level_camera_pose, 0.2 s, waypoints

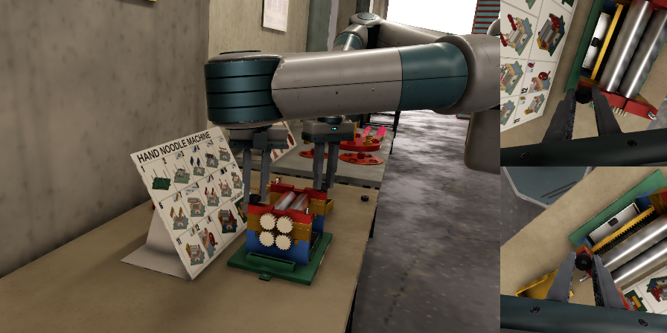R 208 322 1015, 0 100 0, -91 1 -40, 26. L 26 322 900, 0 100 0, 99 0 12, 26. Base. Camera 483, 1 27 96, 100 -5 0
R552580504500600500409501460026 L506580475500600500599500512026 B500500500

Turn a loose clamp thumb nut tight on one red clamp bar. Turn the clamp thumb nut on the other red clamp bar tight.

R552580504501600501400500503000 L506580475500600500599500512000
